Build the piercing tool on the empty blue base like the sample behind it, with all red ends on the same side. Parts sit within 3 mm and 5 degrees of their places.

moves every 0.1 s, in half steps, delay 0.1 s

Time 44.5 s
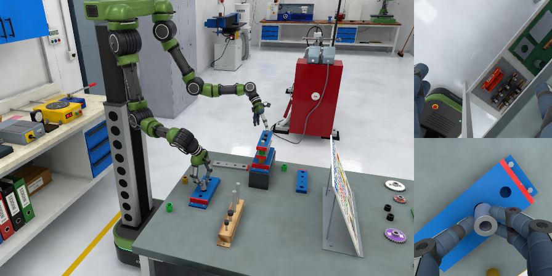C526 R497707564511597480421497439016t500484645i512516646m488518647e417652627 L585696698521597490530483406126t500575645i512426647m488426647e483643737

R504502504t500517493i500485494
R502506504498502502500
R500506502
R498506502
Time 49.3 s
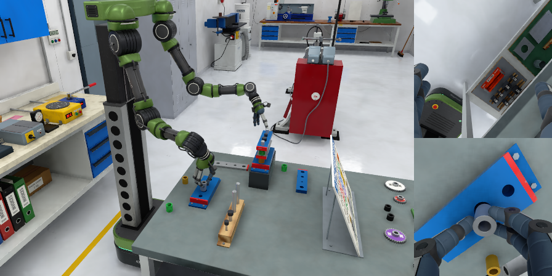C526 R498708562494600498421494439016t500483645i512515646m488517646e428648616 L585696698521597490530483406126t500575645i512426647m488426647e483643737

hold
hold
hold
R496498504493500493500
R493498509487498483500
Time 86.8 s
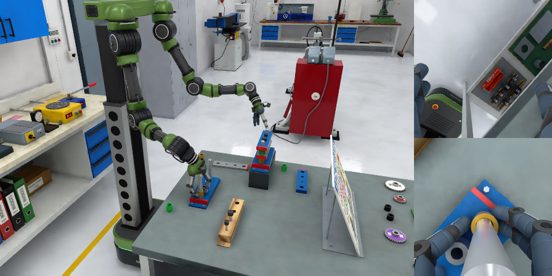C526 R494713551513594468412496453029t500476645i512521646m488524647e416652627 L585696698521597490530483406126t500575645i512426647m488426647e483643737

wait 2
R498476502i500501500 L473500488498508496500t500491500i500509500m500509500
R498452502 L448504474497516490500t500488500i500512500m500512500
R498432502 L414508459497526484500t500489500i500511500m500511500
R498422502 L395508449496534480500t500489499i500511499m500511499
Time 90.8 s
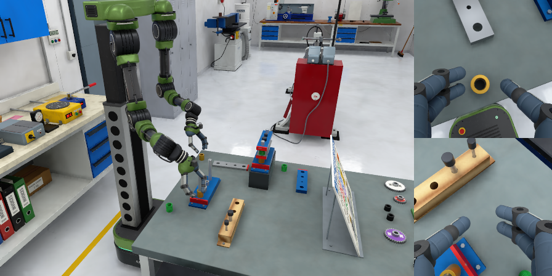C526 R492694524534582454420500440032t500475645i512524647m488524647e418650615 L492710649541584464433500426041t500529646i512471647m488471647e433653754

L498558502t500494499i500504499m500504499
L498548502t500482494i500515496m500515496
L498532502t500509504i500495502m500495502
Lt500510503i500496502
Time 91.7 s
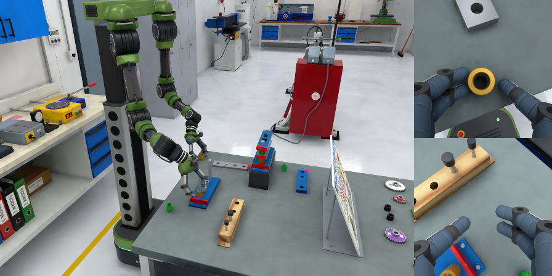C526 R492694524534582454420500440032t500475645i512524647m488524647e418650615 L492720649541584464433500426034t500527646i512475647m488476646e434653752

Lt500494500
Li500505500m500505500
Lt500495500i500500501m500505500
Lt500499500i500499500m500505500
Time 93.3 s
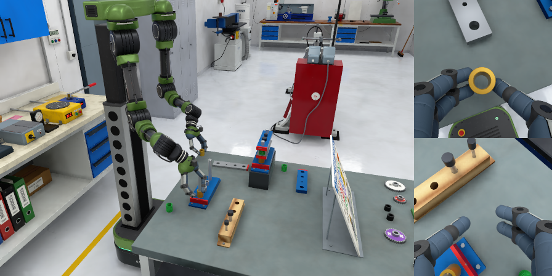C526 R492693524534582454420500440032t500475645i512524647m488524647e418650615 L493710646540584464432501426020t500518645i512480647m488483646e435654752

L515430412506514498500t500486495i500513496
L518434400504514498500
L517438394502512498500t500487495
L517440392502510498500
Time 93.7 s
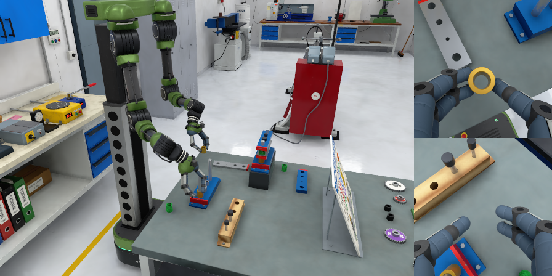C526 R492694524534582454420500440032t500475645i512524647m488524647e418650615 L496699631538585463427504432019t500518645i512480647m488483646e442654740

L519442390500508500500
L519444390500506500500
L521448388498506500500
L519452392498506500500
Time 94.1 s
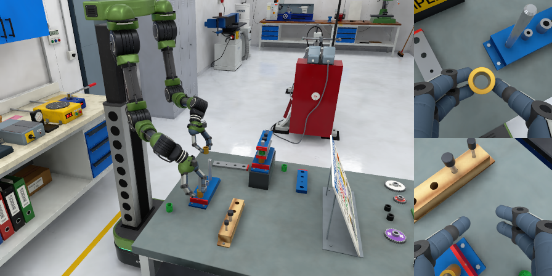C526 R492694524534582454420500440032t500475645i512524647m488524647e418650616 L499689612537585462424504435020t500518645i512480647m488483646e451651723

L517456396
L517462410498504502500
L514470425
L509480441
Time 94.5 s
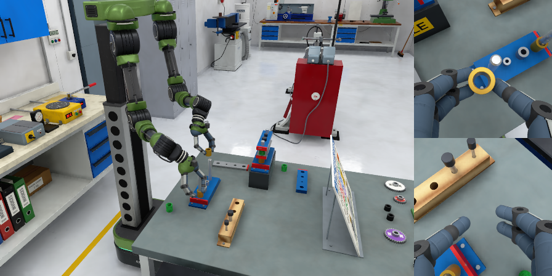C526 R492694524534582454420500440032t500475645i512524647m488524647e418650616 L502683594535585461422503437020t500518645i512480647m488483646e458644706

L506490453500502500500
L503496470
L503498484
hold
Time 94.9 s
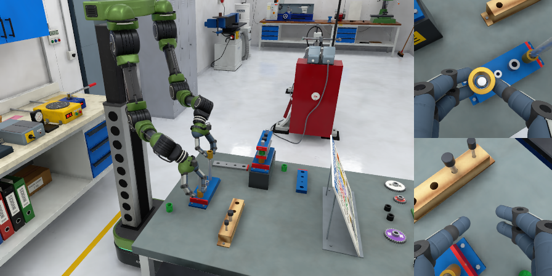C526 R492694524534582454420500440032t500475645i512524647m488524647e418650616 L504681586535585461421503438020t500518645i512480647m488483646e461638698

hold
hold
L497502506496500500500
L497506508494500501500
L497512508
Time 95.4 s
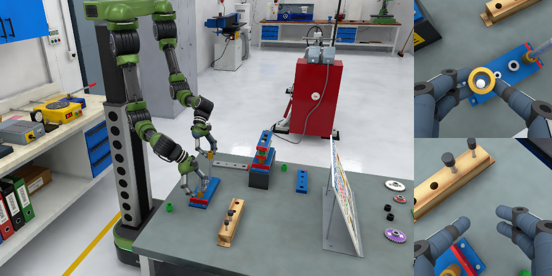C526 R492694524534582454420500440032t500475645i512524647m488524647e418650616 L504682585535585460421503438020t500518645i512480647m488483646e462638697

L499512506
L498516504
L498522504
L498540504
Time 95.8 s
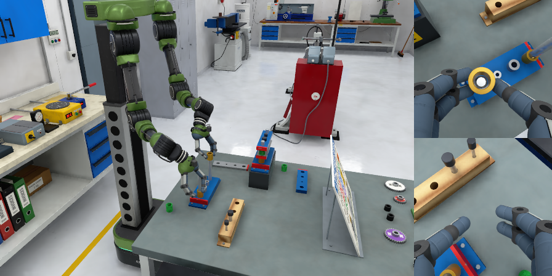C526 R492694524534582454420500440032t500475645i512524647m488524647e418650616 L504684586534584458421502438020t500518645i512480647m488483646e461639698

L498562504
L498582504
L498590502
L498592502i500514495m500510496
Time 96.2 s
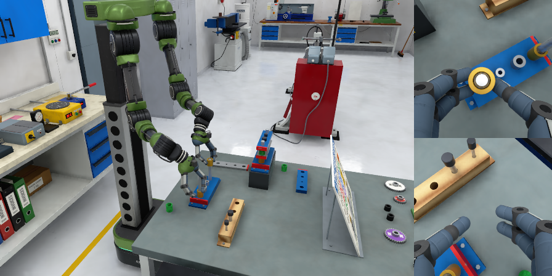C526 R492694524534582454420500440032t500475645i512524647m488524647e418650616 L504694586534584459421502438020t500518645i512480647m488483646e462639698

L498584502
L498566504
L498546504
L498526504
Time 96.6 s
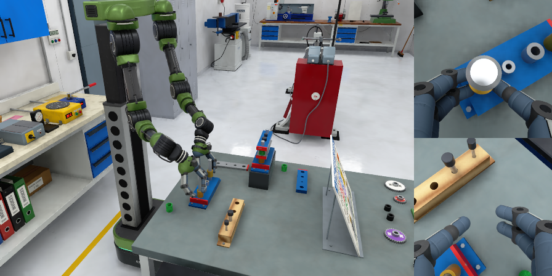C526 R492694524534582454420500440032t500475645i512524647m488524647e418650616 L504709586534584459421502438019t500518645i512480647m488483646e463636695

L498514504
hold
hold
hold
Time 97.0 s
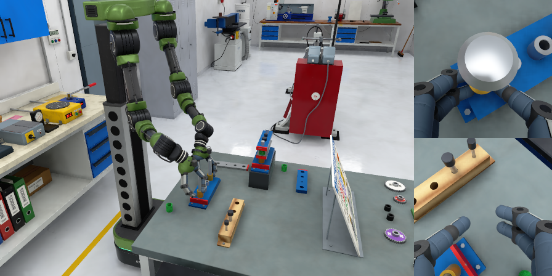C526 R492694524534582454420500440032t500475645i512524647m488524647e418650616 L504713586535584458421502438019t500518645i512480647m488483646e464635694

L498498502
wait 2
Lt500494498i500507498m500505499
Lt500501500i500501500m500501500
Lt500501500i500498500m500498500
Lt500502500i500497500m500497500
Lt500503500i500496500m500496500
hold
Li500499500
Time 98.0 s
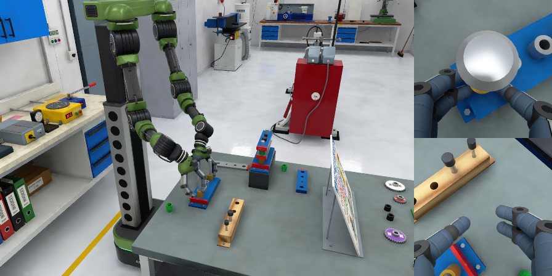C526 R492694524534582454420500440032t500475645i512524647m488524647e418650616 L504713586534584458421502438026t500522645i512476647m488480646e464635693

hold
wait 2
L498476502
L498454502
L498432504t500501500m500499500
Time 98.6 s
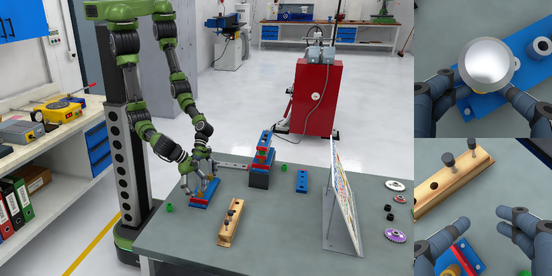C526 R492694524534582454420500440032t500475645i512524647m488524647e418650616 L504711586534584458421502438029t500523645i512476647m488478646e464635694

R501498506t500495500i500504500m500504500 L498424504t500502500m500498500
R516494523500496504500t500487500i500513500m500512500 L500418504
R536492543501490508500t500484500i500516500m500515500 L500418504
R558490569501484512500 L500416502
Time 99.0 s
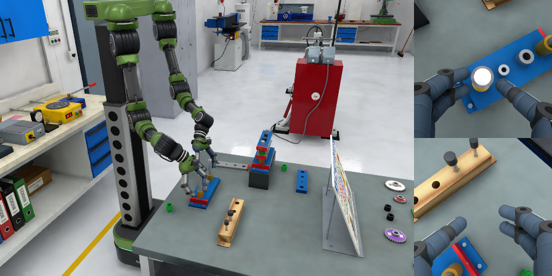C526 R494693526534582454421499439045t500468646i512530647m488530647e418650616 L504699586534584458421502438031t500524645i512476647m488477646e462638697

R572492590503480516500i500507500 L501418506
R577494604504476518500 L508430527
R576496612505474518500 L517444555500496498500
R572500616507474517500 L527460586500494496500
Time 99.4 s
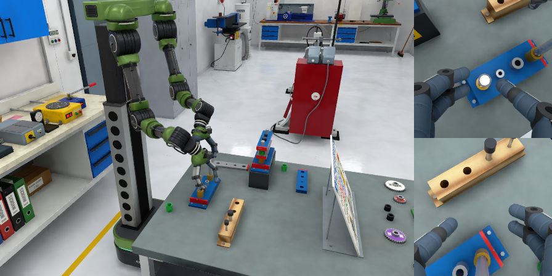C526 R506693540531586460429493430063t500459645i512540647m488539647e422650618 L505686588535584458421502438031t500525645i512476647m488477646e461639699

R566504619509474517500 L535472607499492494500
R558510622509476517500 L542482619499490494500
R553514624511476517500 L544488623499488492500
R547518625511476517500 L544492623498488494500
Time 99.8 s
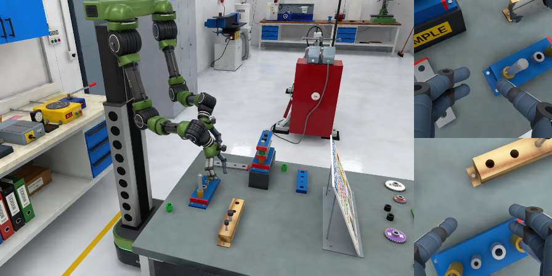C526 R517694561527591468441490420064t500459645i512540647m488539647e426650621 L511681606539583460425504434031t500525645i512476647m488477646e459646711

R543522625513476517500 L544496623498488494500
R537526627515478517500 L546500623498488494500
R533526628515478517500 L546504623499486494500
R529526630515480517500 L548510620500484496500
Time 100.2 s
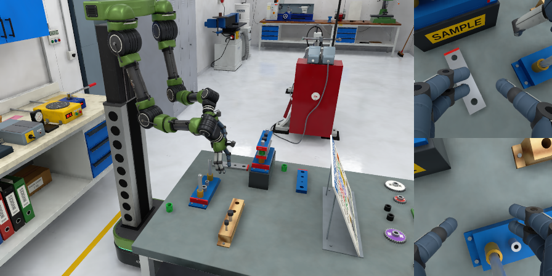C526 R524698582521595479454491412064t500459645i512540647m488539647e430649624 L519680626545581461430505429031t500525645i512476647m488477646e454651725

R529528630515482517500 L550518618498482498500
R527528630516482519500 L554524616498482500500
R527526628516482519500 L556530614498480502500
R525526626516484519500 L560534611498480504500
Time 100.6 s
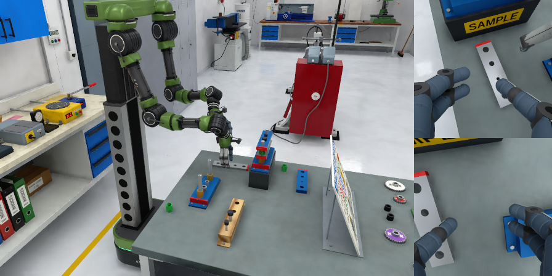C526 R529703605512599489465494407064t500459645i512540647m488539647e435648627 L529684647549580465437505422031t500525645i512476647m488477646e449653736

R524522620516486519500 L559536609499482506500
R521518603513488515500 L560532611499482506500
R517512577511490511500 L560530611498484504500
R508506546 L557524610498486504500
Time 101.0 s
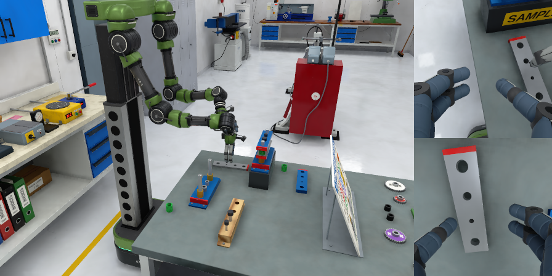C526 R533707624502600498473498404064t500459645i512540647m488539647e443646630 L539690666549581469446501416031t500525645i512476647m488477646e447654740

R504502522 L553518604498488502500
L544512589500490502500
R498498502500500500500 L532508568
L519504541502496500500
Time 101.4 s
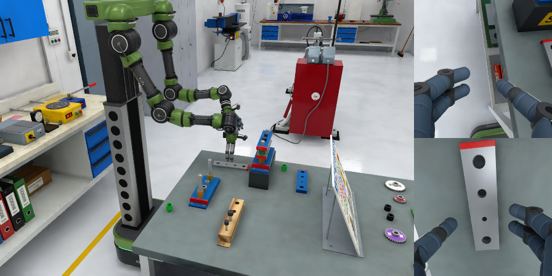C526 R534708629500600500475500403064t500459645i512540647m488539647e445645631 L548693683550582472451499413031t500525645i512476647m488477646e447654742

hold
hold
hold
hold
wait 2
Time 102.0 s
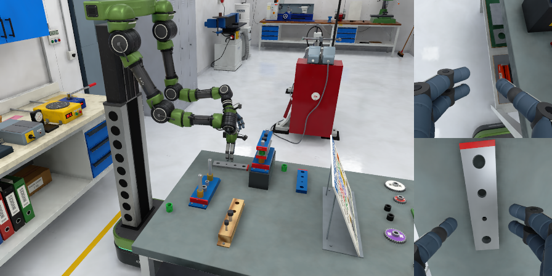C526 R534708629500600500475500403064t500459645i512540647m488539647e445644631 L550694686550582473452500412031t500525645i512476647m488477646e448654742

R498500500 L496498498
hold
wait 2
R498516500
R496536498t500504500i500496500m500497500
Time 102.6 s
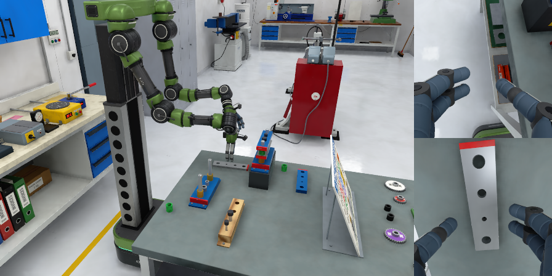C526 R534708628500600500475500403064t500459645i512540647m488539647e445644631 L550694686550582473452500412031t500525645i512476647m488477646e448654742

R496554498i500497500
R498562498t500503500i500497500m500497500
R498558498t500505500i500496500m500496500
R498548500500500500500t500511499i500492499m500491499
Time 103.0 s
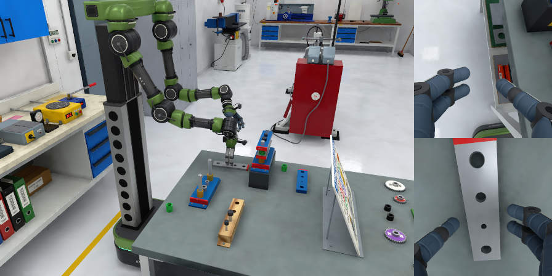C526 R534716628500600500475500403058t500462645i512537647m488537647e446644630 L550694686550582473452500412031t500525645i512476647m488477646e448654742

R496528500t500501500i500499500m500499500
Rt500497500m500502500
Rt500495500
Ri500503500m500504500
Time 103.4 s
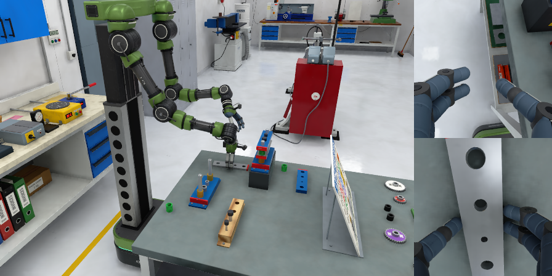C526 R534722628500600500475500403051t500465645i512533646m488533646e448643630 L550694686550582473452500412031t500525645i512476647m488477646e448654742

Rt500499500i500503500
R498502500m500503500
Ri500503500
Rm500503500
Rt500505500i500496500m500496500
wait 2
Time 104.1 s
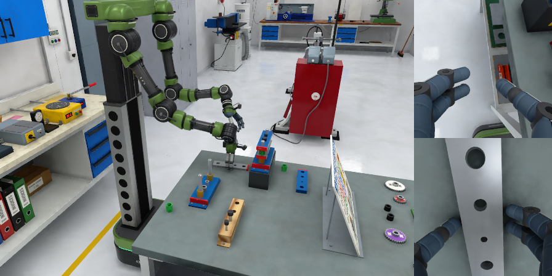C526 R534722628500600500475500403056t500463645i512536646m488536646e448643630 L550694686550582473452500412031t500525645i512476647m488477646e448654742

Rt500505500i500495500m500495500
Rt500500501
Ri500496500m500496500
Rt500501500i500500501m500500501
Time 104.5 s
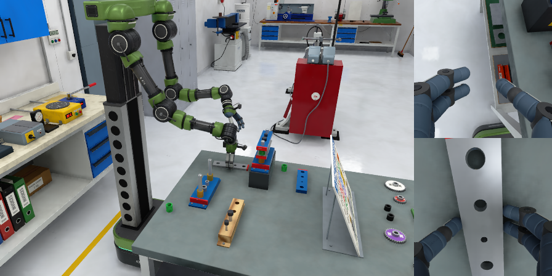C526 R534722628500600500475500403048t500466645i512531646m488531646e448643630 L550694686550582473452500412031t500525645i512476647m488477646e448654742

Rt500519494i500487497m500487497
Rt500537485i500473492m500474492
Rt500547474i500463485m500463485
R496490500t500545476
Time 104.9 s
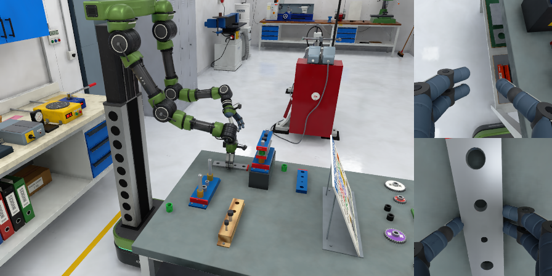C526 R534722628500600500475500403044t500469645i512530646m488530646e448643630 L550694686550582473452500412031t500525645i512476647m488477646e448654742

R496472500i500462484m500462484
R494450495502504500500
R491432485502512498500
R479418470500522498500
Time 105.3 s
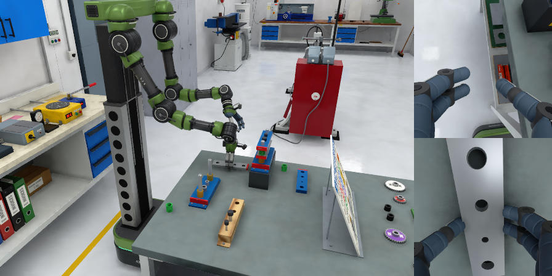C526 R534720628500600500474500403043t500470644i512530646m488530646e447644630 L550694686550582473452500412031t500525645i512476647m488477646e448654742

R470412452500534500500
R463410441500542500500
R460412435500546500500
R460414431500546500500
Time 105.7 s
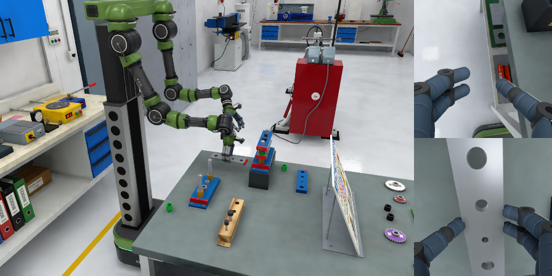C526 R530706621500600500458500409043t500470644i512530646m488530646e439647630 L550694686550582473452500412031t500525645i512476647m488477646e447654742

R460416431500546500500
R460418431500548500500
R460420433498548500500
R458424433498548500500
